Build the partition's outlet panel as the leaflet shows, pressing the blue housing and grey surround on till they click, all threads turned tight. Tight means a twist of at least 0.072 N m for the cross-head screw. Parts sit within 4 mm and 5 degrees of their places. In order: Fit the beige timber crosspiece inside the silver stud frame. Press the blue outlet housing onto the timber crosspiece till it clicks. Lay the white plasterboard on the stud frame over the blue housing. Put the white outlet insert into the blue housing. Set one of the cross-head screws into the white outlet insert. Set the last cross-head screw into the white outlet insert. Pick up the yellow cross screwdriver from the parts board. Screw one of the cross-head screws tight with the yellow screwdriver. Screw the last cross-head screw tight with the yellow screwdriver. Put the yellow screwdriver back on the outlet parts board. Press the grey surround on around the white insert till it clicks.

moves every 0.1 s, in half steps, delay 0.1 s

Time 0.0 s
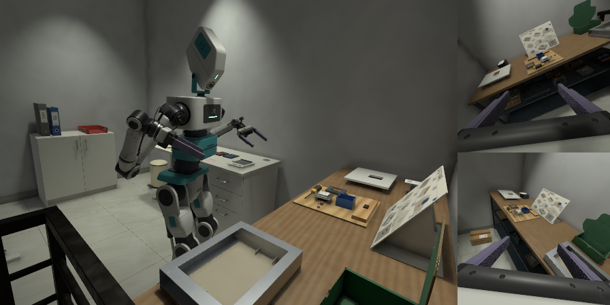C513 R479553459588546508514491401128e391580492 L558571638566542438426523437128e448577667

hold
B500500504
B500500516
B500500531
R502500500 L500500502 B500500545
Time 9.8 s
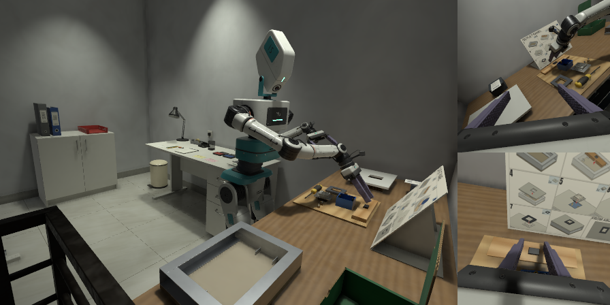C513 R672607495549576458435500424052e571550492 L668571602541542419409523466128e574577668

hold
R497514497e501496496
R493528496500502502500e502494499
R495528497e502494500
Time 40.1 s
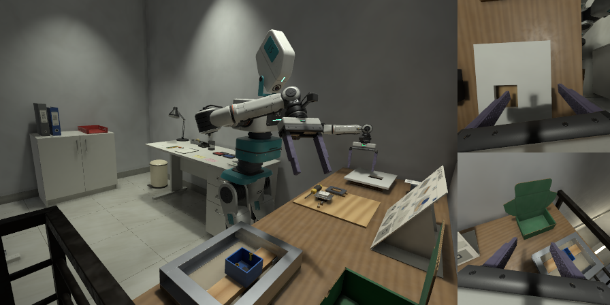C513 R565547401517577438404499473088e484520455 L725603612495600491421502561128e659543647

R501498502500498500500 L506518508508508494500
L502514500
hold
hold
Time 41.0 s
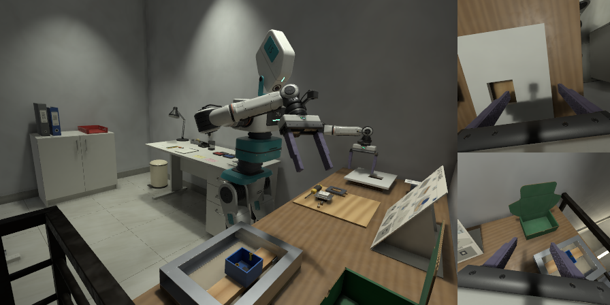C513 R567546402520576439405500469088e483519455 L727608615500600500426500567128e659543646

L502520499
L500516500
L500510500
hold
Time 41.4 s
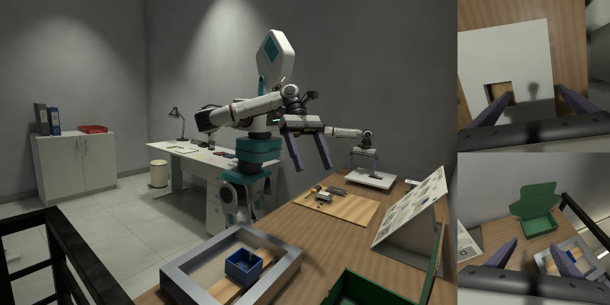C513 R567546402520576439405500469088e483519455 L728612615500600500426500567128e659545645

L500502500
L500500500502500500460
L500500500502500500460
L500500500500500500460
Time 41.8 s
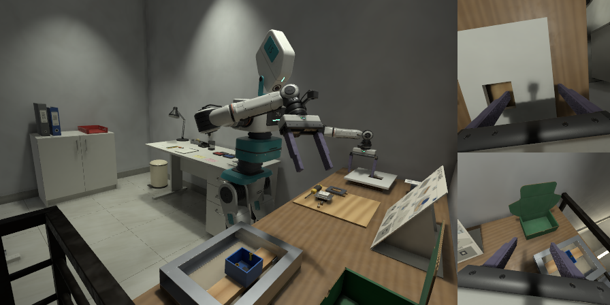C513 R567546402520576439405500469088e483519455 L728613615500600500426500567128e659545644

hold
L500500500500500500460
L500500500500500500460
L500500500500500500490
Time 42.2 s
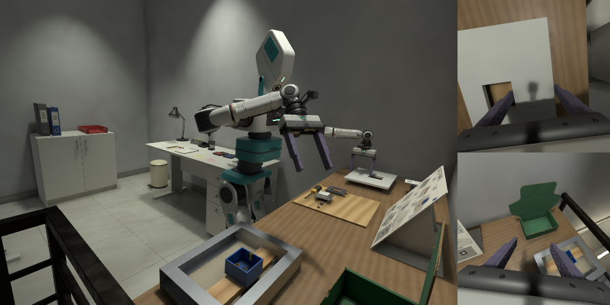C513 R567546402520576439405500469088e483519455 L728613615500600500426500567107e659545644

L500500500500500500490
L500500500500500500490
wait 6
L498478500
L495452497
L488422489497496497500
L473404483497490497500
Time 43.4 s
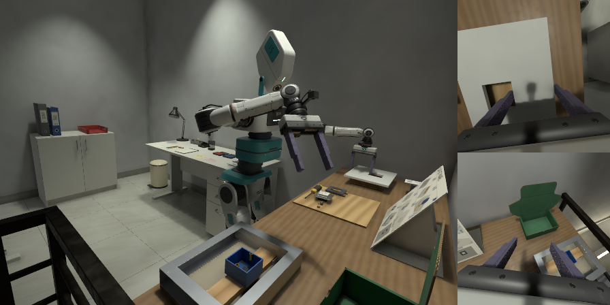C513 R567546402519576439405500469088e483519455 L727607614499600502425498567107e659544645

L451412474497484497500e490486535
L431434463497480497500e485494537
L417456459498478500500e482494539
L412470456498476501500e483490535
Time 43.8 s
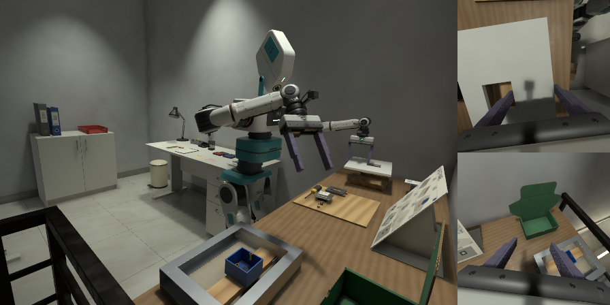C513 R567546402520576439405500469088e483519455 L715591608500600501417500555107e657540652

L410482454498476500500e486480534
L409488451496474499500e490480526
L407494451496474501500e491490519
L407496451498476500500e493502511
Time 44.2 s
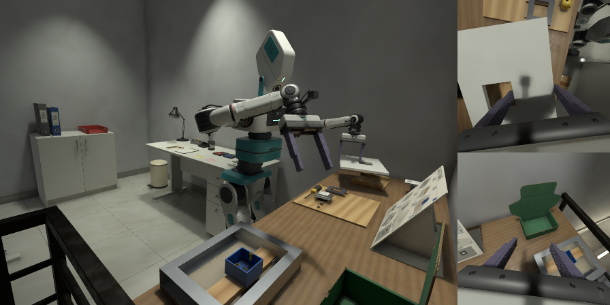C513 R567546402520576439405500469088e484520455 L694588598500600501407499537107e655538658

L406500453498476500500
L407500451496474499500e501506494
L407500451498474500500e507506487
L411500452498476500500e511506480
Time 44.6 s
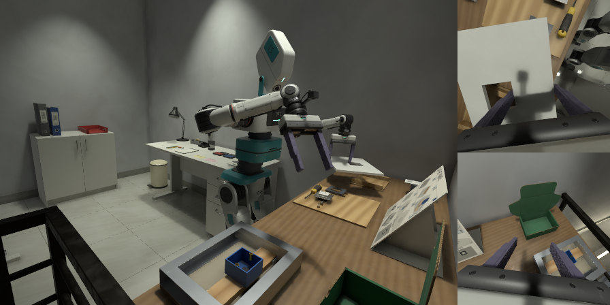C513 R567546402519576439405500469088e484520455 L674589588500600501401500517107e654539658

L424500459496480499500e509508480
L440500467498484500500e511502482
L462498478498490500500e510496486
L480498487499496498500e505494495
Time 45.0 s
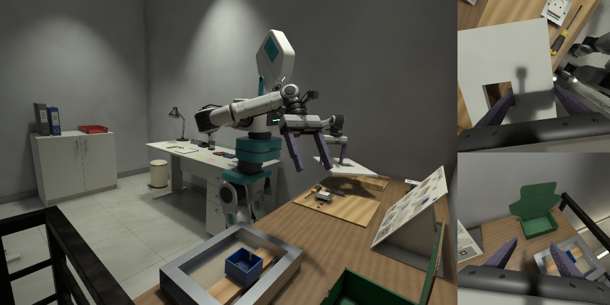C513 R567546402520576439405500469088e484519455 L659589580499600501400499502107e657540653

L491496494499498498500
hold
L500496500
L502496500501500496500
hold
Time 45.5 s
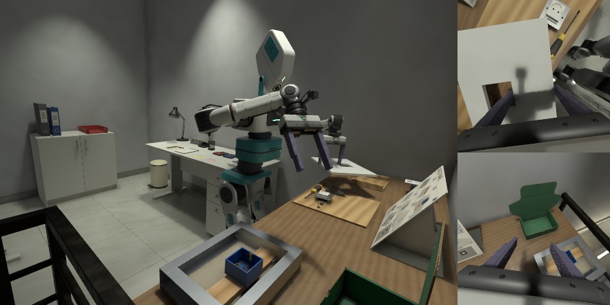C513 R567546402520576439405500469088e483519455 L657589579499600500400499500107e657540652

L500496500
L500496500499500496500
B500500497
B500500490
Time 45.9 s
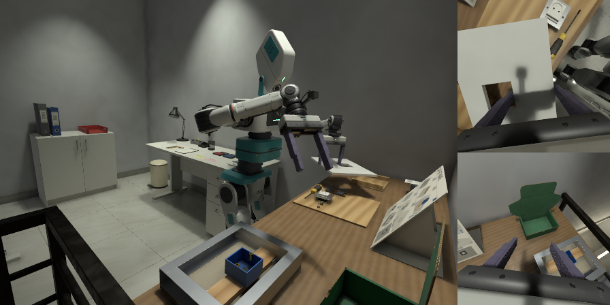C513 R567546402520576439405500469088e483519455 L657590579499600500400499500107e657540652

B500500483
B500500477
R498500500 B500500470
B500500464
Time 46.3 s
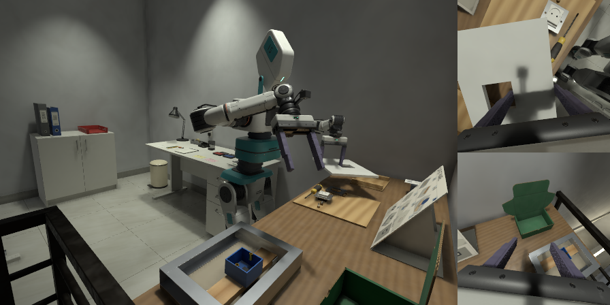C513 R558546401517576438403500474088e478519458 L657590574499600500400499505107e661540647

R496500499 B500500458
L500496498 B500500452
B500500446
R498500501 B500500442
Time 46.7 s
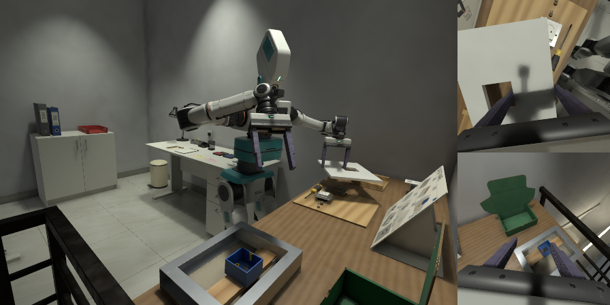C513 R535546401508576436401500487088e462519468 L655590559499600500402499518107e668540630

L498494500499502496500 B500500437
B500500433
B500500429
R498500500 B500500426
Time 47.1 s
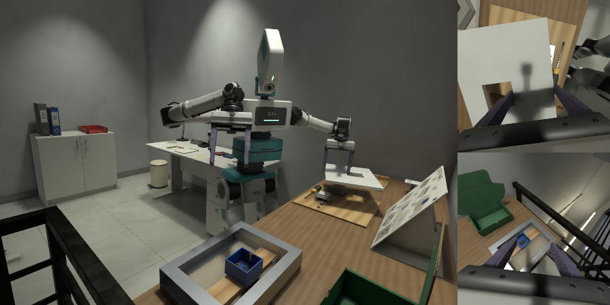C513 R500546405496576436400500506088e441519485 L648590537500600500407500537107e675540605

B500500423
B500500421
B500500419
L500496498 B500500418
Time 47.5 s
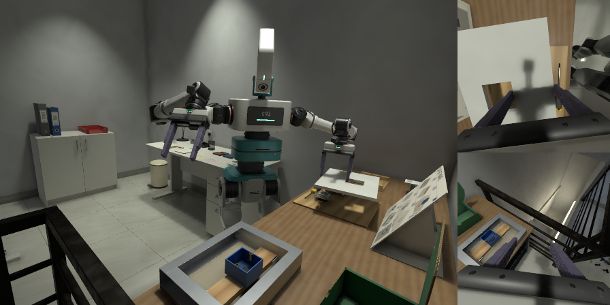C513 R459546420481576438404500529088e421519512 L634590513500600500419500558107e677540572

B500500418
B500500418
R500500502 B500500419
B500500420
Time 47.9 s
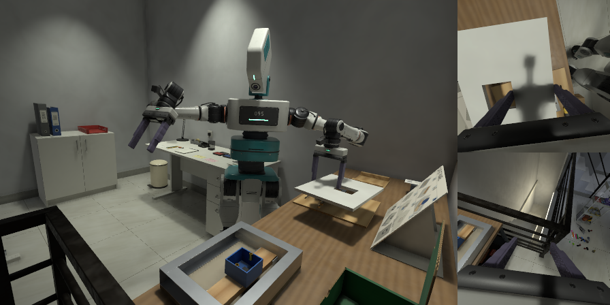C513 R421546446466576445415500553088e407519544 L614590491500600500436500577107e670540538

L500494500499500498500 B500500421
B500500423
L500496500 B500500427
B500500430
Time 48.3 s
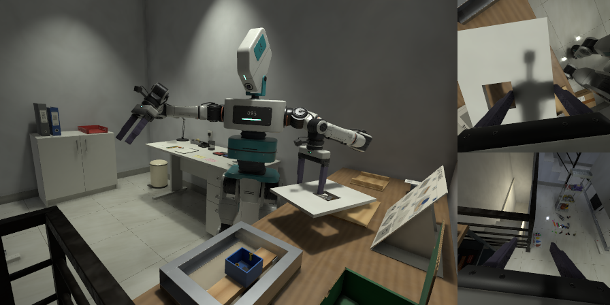C513 R391546480454576455430500572088e402519578 L590589476501600501457499590107e655540507

B500500434
R500500500 B500500438
B500500443
L502494500 B500500448
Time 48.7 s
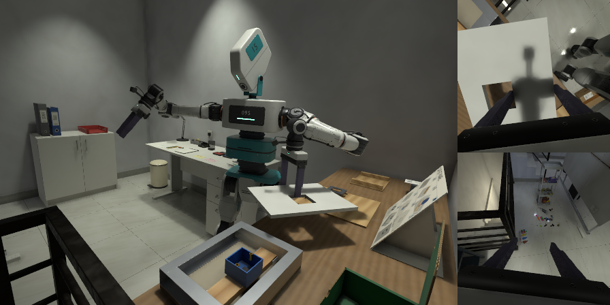C513 R373546513445576466447500585088e405519607 L567590468501600501476500597107e637540486

B500500454
R500500500 L502496500496498501500 B500500460
B500500465
B500500471
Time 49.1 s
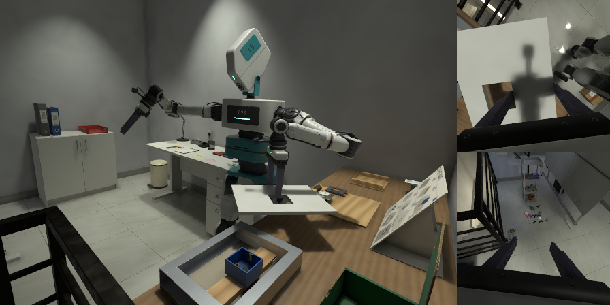C513 R365546538441576474460500591088e410519626 L550590466500600500490500600107e623540473

R500500500 B500500478
B500500486
R500498498 L502496499 B500500492
B503500498
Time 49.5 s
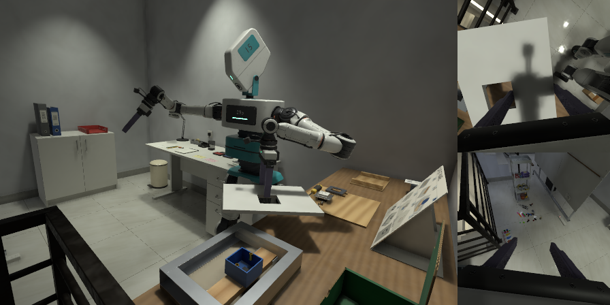C513 R362546550439576478466500594088e413519635 L542590465500600500497500600107e615540467

B512500500
B525500500
B539500500
B549500500
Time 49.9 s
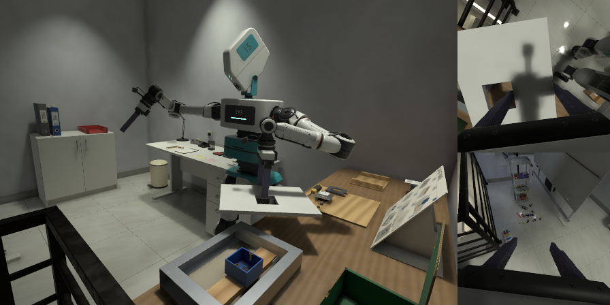C513 R359545547439576478467500594088e410519632 L539589462500600500498500600107e611540463

R499504498 B556500499
B559500499
B558500499
B553500500
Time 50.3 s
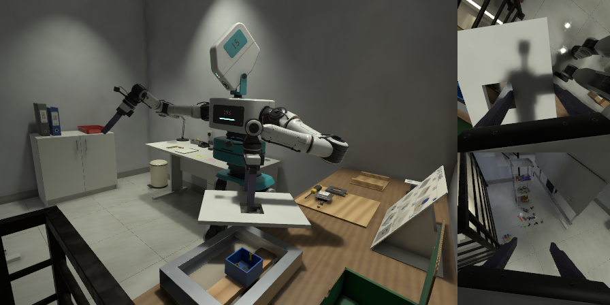C513 R343546529439576479467500594088e394519613 L522590443500600500498500600107e595540445

B544500500
B533500500
B521500500
hold
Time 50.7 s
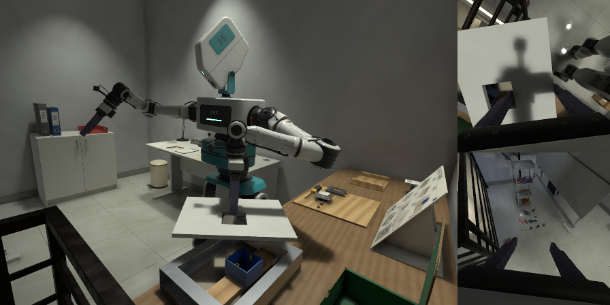C513 R330546513439577479467500594088e381519598 L509590427500600500498500600107e582540429

hold
hold
hold
L499496498
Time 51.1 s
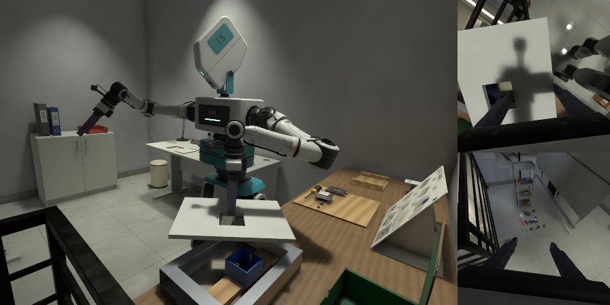C513 R329546512439576479467500594088e380519597 L508589427500600500498500600107e581540428

hold
hold
L506500491496492499500
L513504479496484499500
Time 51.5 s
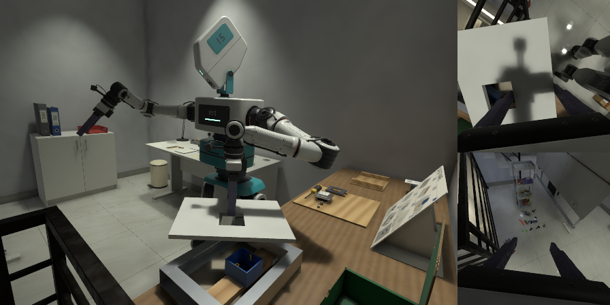C513 R329546512439576479467500594088e380519597 L508590426500600500498500600107e581540428

L519508463498474501500
L520512451498468501500
L517514447496466499500
L509514445496466499500
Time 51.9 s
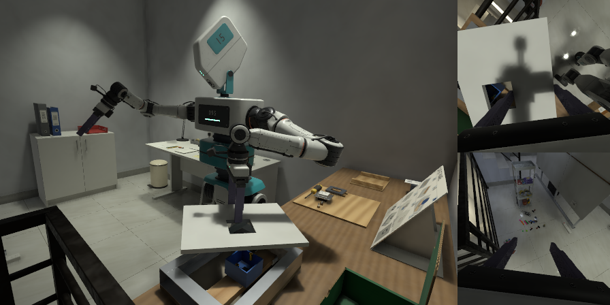C513 R329546512439576479467500594088e380519597 L511592419500600501479499598107e585538430

L501514445496466499500
L495512445496466499500
L484506447494466499500
L473500450494466499500
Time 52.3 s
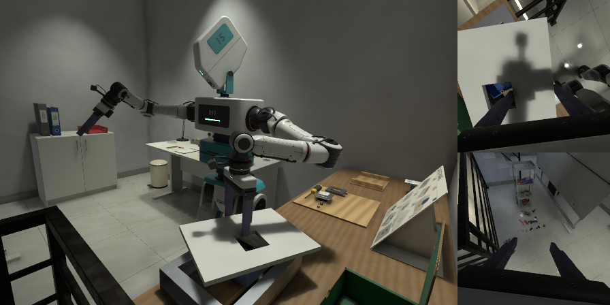C513 R329546512439576479467500594088e380519597 L512597407500600501453499589107e583540429

L463494456496466499500
L461490464496466499500
L467500474496472499500
L479510485496480499500
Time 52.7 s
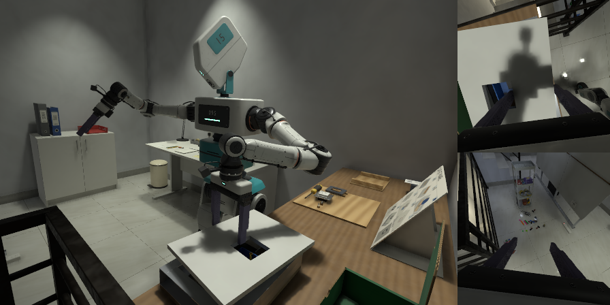C513 R329546512439576479467500594088e380519597 L505597397500600500431500572107e573544426

L489514493
L497512497496498499500
hold
L500496500499500498500
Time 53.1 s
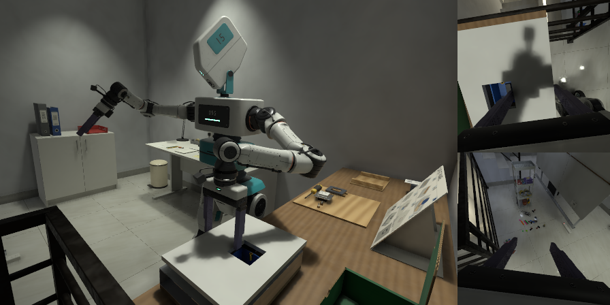C513 R329546512439576479467500594088e380519597 L502600395499600499424500565107e570546425

hold
hold
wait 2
L502496500499500496500
L502494500
